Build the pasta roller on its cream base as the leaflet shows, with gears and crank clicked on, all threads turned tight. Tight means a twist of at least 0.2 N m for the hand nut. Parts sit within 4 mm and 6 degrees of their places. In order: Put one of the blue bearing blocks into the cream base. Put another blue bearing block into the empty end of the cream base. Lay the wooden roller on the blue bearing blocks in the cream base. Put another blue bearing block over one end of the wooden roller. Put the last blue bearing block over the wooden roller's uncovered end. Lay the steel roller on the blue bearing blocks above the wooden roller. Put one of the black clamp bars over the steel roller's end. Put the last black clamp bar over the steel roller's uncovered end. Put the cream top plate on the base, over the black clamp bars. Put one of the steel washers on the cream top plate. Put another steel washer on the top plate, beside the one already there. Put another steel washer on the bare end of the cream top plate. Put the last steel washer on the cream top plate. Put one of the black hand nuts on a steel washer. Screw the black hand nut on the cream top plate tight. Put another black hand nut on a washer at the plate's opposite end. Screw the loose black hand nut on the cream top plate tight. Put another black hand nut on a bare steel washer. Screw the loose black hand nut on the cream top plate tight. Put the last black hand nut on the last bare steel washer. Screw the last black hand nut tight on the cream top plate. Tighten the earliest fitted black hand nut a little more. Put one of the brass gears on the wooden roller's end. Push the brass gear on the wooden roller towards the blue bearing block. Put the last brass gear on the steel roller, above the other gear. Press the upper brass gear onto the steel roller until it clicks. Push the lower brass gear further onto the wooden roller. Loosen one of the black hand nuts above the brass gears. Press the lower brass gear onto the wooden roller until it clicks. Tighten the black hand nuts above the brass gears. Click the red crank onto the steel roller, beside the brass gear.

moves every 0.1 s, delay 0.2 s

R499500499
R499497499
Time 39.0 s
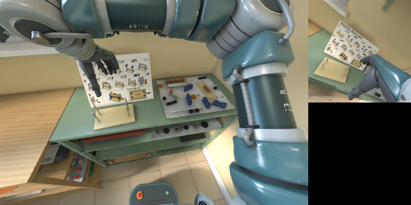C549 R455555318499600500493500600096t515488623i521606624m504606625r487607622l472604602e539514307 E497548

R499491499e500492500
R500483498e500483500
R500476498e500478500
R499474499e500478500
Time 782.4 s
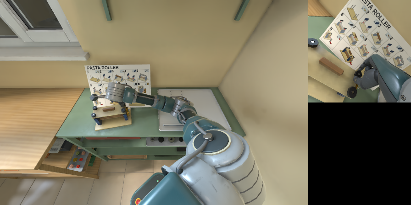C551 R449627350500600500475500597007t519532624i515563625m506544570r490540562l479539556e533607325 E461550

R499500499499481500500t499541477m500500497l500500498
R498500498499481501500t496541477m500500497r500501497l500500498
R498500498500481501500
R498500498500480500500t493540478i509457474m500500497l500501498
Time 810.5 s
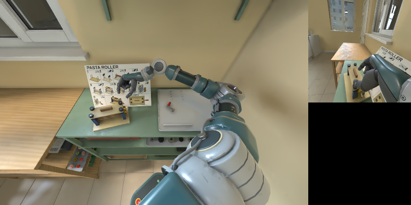C551 R459594340455577455411467532019t515523624i515570626m507544574r491540566l479539560e575584322 E461550

R500495478515474498500
R499499480514475497500
R496504485514475497500
R493511492515475498500
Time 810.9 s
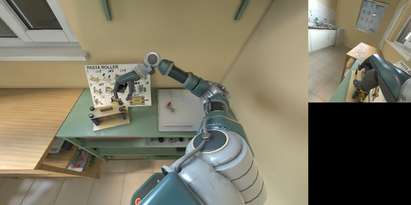C551 R459593332474588460406467488019t515523624i515570626m507544574r491540566l479539560e566587326 E461550

R489519499515474498500
R487527506515474497500e463503510
R484532510515475497500e464498510
R484534512514476498500e466498507
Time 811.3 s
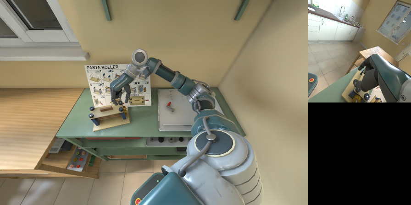C551 R456600330490596474418477448019t515523624i515570626m507544574r491540566l479539560e552590331 E461550

R485533512514477498500e466500505
R487528510512480499500
R490520507509485499500
R494511504506491499500
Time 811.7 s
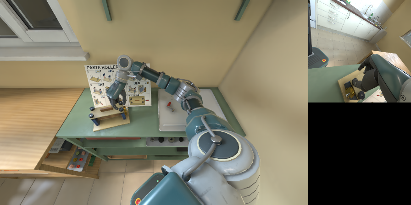C551 R450615336499600493441494420019t515523624i515570626m507544574r491540566l479539560e537589334 E461550

R498504501
R500501499
hold
hold
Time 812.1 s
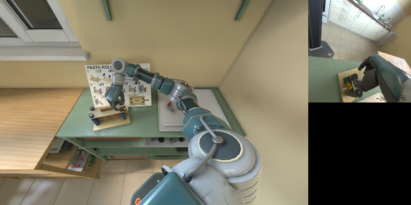C551 R448619338500600500450500413019t515523624i515570626m507544574r491540566l479539560e531590334 E461550

hold
hold
hold
R499499498
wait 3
R499506500500494501500
R498513501500488501500
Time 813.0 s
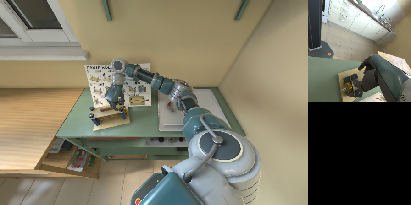C551 R448619338500600500450500414019t515523624i515570626m507544574r491540566l479539560e531590334 E461550

R498517501500489500500
R499515500500494500500
R501510499500497500500
hold
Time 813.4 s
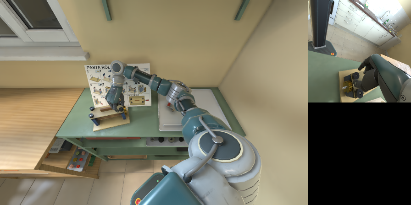C551 R447624339499600500461499408019t515523624i515570626m507544574r491540566l479539560e527591333 E461550

hold
R499499498t501504500i500496500
Rt500506500i500493500
hold
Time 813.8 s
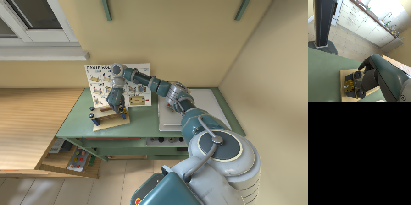C551 R447627339499600499463499407019t515523624i515570626m507544574r491540566l479539560e527592333 E461550

Rt500505500i500493500
Rt500502499i500496499
Rt501508498i502491497m500500498r500500498l500500498
Rt502515495i503485494m500500497r500500497l500500497
Rt502517495i503483494m500500497
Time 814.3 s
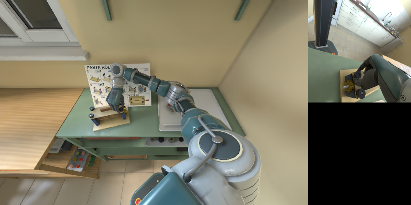C551 R447626339499600499463499407011t515528625i515564626m507544574r491540566l479539560e527592333 E461550

Rt501517495m500500497r500500497l501500497
Rm500500497r500500497
R500499498501503500500m500500497l501501498
R500499498501515500500m500500497r499500497l500500498
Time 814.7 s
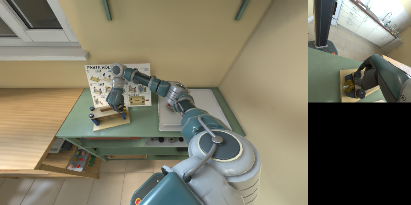C551 R447627339499600499463499407009t515529624i516562625m507544570r491540562l479539556e527592333 E461550

R500499498500528500500
R500500498500534500500t503517495m500500497r500500497l500500498
R500500498501536500500
R500500498501536500500m500500497r500501498l500501498
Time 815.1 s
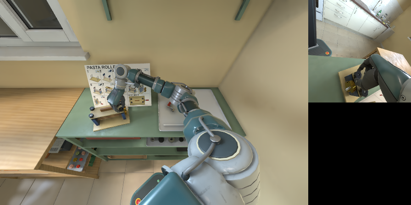C551 R447627339500600500439500421009t513529624i516562625m507544567r490540559l479539554e532593332 E461550

R500500497500536500500e529499495
R500500497500536501500
R500500497501536501500t505517495m500501498r500501499l500501499
R500500497501536500500
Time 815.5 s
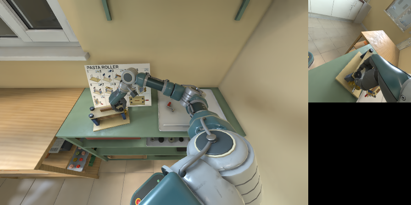C551 R447627339500600500407500463009t513529624i516562625m507544564r490540557l479540552e544594330 E461550

R500500497501536500500
R500500497501536500500t507517495r499502499l500501500
R500500497500534500500
R499500497500522500500
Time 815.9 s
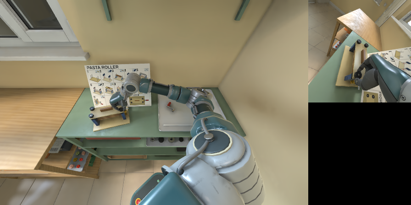C551 R447626339499600500401499515009t512529624i516562625m507545562r490541556l478541551e551595328 E461550

hold
hold
Rt509517495
R500499498500500500500
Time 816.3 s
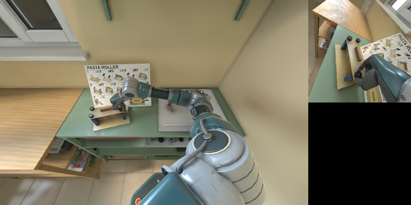C551 R447627339499600500408499540009t512529624i516563625m507545562r490543556l478542551e551597327 E461550

hold
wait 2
Rt508515496i501486496
Rt503506499i500494499
Rt500499500i501500500
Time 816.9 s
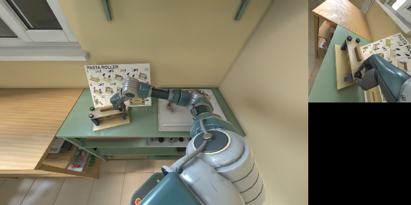C551 R447626339498600500409499540009t512529624i516563625m507545562r490543556l478542551e551597327 E461550

Rt500499500i501501500
Rt500498500i500501500
Rt501498500i500502500
Rt501496500i500505500m500500501
Rt502496500i500505499m500499505r500499502l500500503
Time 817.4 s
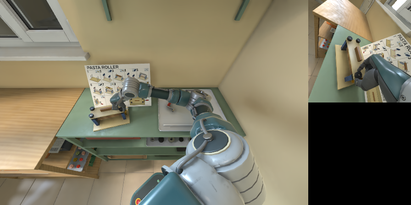C551 R447626339499600500408499540013t512527624i516565626m507545562r490543556l478542551e551597327 E461550

Rt502497500i499504499m500499506r500498506l501498505
Ri499502500m500500506r500499504l501497505
Rm499500506r501497504l501498504
R499500499501500499500t501500500m499500505r500498503l500500503
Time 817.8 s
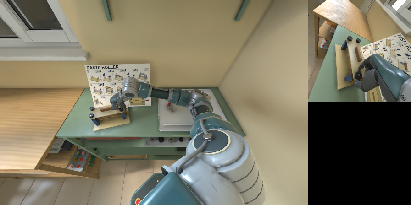C551 R447626339499600500408499540019t514523624i516570625m507544566r490542558l478541554e551597328 E461550

R499501498501500498500m500499504r500499503l500500502
R499501497500488498500m500500502r500500502l500500502
R499500498499472499500r500500502
R500500499499463499500m500500501r500501502
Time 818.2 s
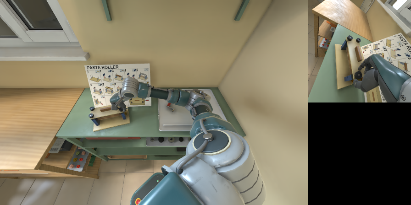C551 R447627339500600500408500540019t515523624i515571626m506544573r490539563l478540558e550597328 E461550

R501499499499461500500
R500499498499461500500
R499499499499463500500
R499499499499474500500
